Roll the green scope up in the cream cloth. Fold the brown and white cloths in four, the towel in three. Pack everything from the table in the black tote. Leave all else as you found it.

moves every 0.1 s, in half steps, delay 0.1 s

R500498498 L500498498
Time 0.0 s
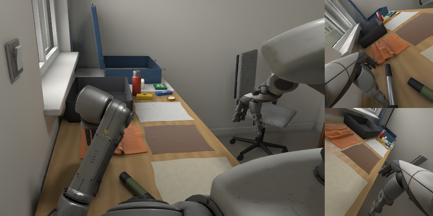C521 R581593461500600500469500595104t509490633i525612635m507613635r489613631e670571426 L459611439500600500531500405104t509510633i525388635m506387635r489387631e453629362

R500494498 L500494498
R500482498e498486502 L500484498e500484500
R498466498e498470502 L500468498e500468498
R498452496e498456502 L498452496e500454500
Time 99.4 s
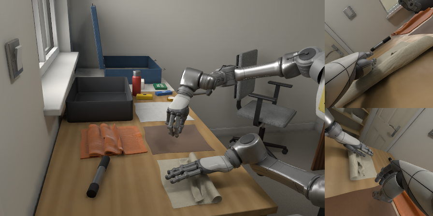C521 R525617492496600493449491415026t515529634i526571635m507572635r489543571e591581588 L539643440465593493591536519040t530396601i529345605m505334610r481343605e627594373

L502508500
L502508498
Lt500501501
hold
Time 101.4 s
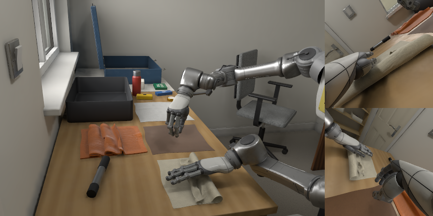C521 R525617492495600493449491415026t515529634i526571635m507572635r489543571e591581588 L540644440465593493591535520039t531395600i529345605m505334610r481343605e627595373

L514500501
L514500501
L514500501t500502502
L514502499
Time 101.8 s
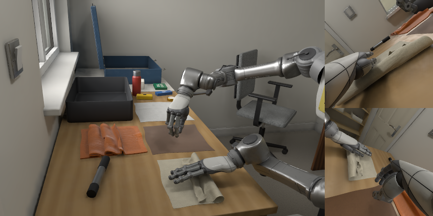C521 R525617492496600493449491415026t515529634i526571635m507572635r489543571e591581588 L542644441465593493591536520039t531395600i529345605m505334610r481343605e628596373

L514502499
L514502499t499502503
L514502499
L514502499
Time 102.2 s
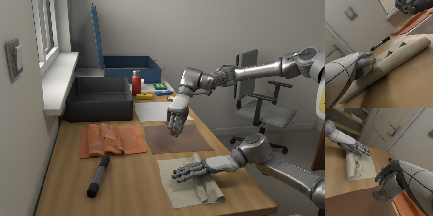C521 R525617492495600493449491415026t515529634i526571635m507572635r489543571e591581588 L544643441465593493591536520039t530395601i529345605m505334610r481343605e629596372

L514500501
L514500501
L514500501
L514500501
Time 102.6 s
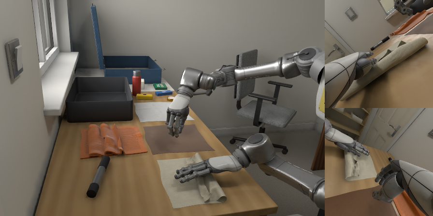C521 R525617492496600493449491415026t515529634i526571635m507572635r489543571e591581588 L547643442465593493591536520040t530396602i529345605m505334610r481343605e629597372

L514502501
L514502499
L514502499
L514502499
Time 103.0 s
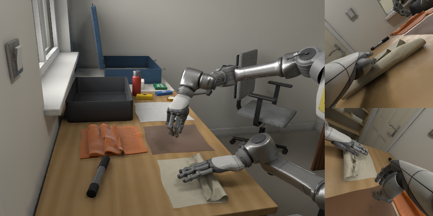C521 R525617492495600493449491415026t515529634i526571635m507572635r489543571e591581588 L549643442465593493591536520039t530395601i529345605m505334610r481343605e630598372

L514502501
L514500501
L514502501
L514502499
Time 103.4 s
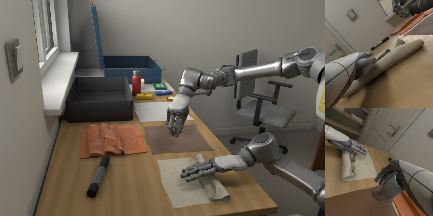C521 R525617492496600493449491415026t515529634i526571635m507572635r489543571e591581588 L551643443465593493591536520039t531395600i529345605m505334610r481343605e631599371

L514502499t499503503
L514502501
L516502502
L516502502
